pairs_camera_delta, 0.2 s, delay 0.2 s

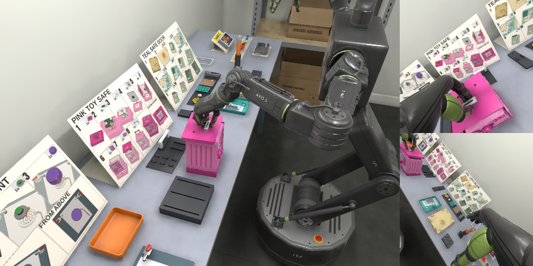R 388 -561 1446, 0 77 64, -100 4 -5, 96, tips 15 -12 123, 21 106 124, 4 106 125, -13 107 122, -28 104 102. L 25 -34 1104, 3 74 67, 97 14 -20, 10, tips 15 -33 124, 24 -58 126, 6 -58 126, -10 -41 59, -21 -41 53. Base. Camera 880, -1 -77 -64

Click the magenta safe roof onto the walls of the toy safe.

R: position x=+0 y=+0 z=+0 | L: position x=+7 y=+0 z=+6 rotation rx=+1.3 ry=+0.1 rz=-0.5 grip=-10 thumb thumb_x=+0 thumb_y=-6 thumb_z=-2 index index_x=-1 index_y=+4 index_z=-1 middle middle_x=+0 middle_y=+4 middle_z=-1 ring ring_x=+0 ring_y=+0 ring_z=+0 little little_x=+0 little_y=+0 little_z=+0 | base forward=+0 left=+0 turn_left=+0.0
